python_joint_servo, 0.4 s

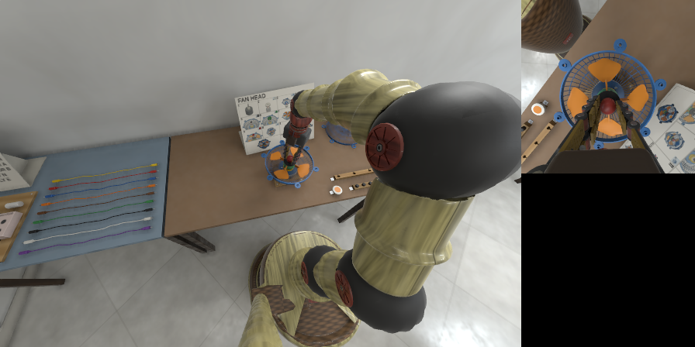R joints 3 -7 29 106 0 52 -140, 483 -23 161, 1 0 -100, 68 73 0, 32. Torso joints 115. Base. Camera 42 181 791, 51 -8 -86, -15 -99 0
arm.servo_j([0.053, -0.121, 0.507, 1.842, 0.002, 0.903, -2.446])
arm.gripper.move(0.032)
torso.move(0.115)
base.move(0.000, 0.000, 0.000)

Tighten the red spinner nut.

arm.gripper.move(0.000)
